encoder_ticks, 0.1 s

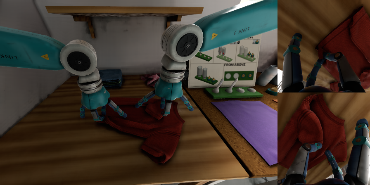R joints 69 44 -87 112 -109 73 100, 369 -149 828, 0 1 -100, -96 27 0, 16, tips 0 -15 124, 94 0 110, 0 14 123, -93 0 111. L joints 69 28 -85 92 -109 74 68, 408 71 798, 0 0 -100, 98 -20 0, 0, tips 0 8 121, 75 0 122, 0 -6 120, -83 0 119. Torso joints 470. Base. Head -11 37. Camera 162 -17 1077, 78 -16 -61, -20 -98 0
2834,2551,1059,3322,811,2883,3188,16,0,-15,124,94,0,110,0,14,123,-93,0,111,2830,2361,1083,3093,810,2895,2827,0,0,8,121,75,0,122,0,-6,120,-83,0,119,470,0,0,2048,1918,2471

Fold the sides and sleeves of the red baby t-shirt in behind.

2848,2543,1035,3385,793,2888,3218,27,0,-22,124,96,0,109,0,21,123,-96,0,108,2837,2372,1074,3117,814,2892,2758,0,0,3,119,75,0,122,0,2,116,-85,0,118,469,0,0,2048,1917,2471
